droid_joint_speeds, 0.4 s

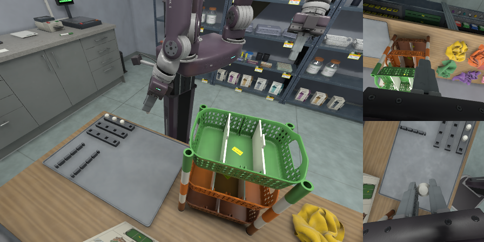R joints 48 3 36 126 -71 28 -30, 156 -441 325, -28 -34 -90, -76 65 0, 23. L joints -19 3 19 102 24 44 -65, 416 -2 480, 13 -34 -93, 93 37 0, 0. Torso joints 919. Base. Camera 567 -671 680, -52 51 -68, 67 74 5

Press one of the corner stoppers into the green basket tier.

[-0.59, 0.15, -0.71, 0.00, 0.65, 0.14, -1.12, 0.99, 0.00, 0.00, 0.00, 0.00, 0.00, 0.00, 0.00, 1.00, 0.000, 0.000, 0.000, 0.000]
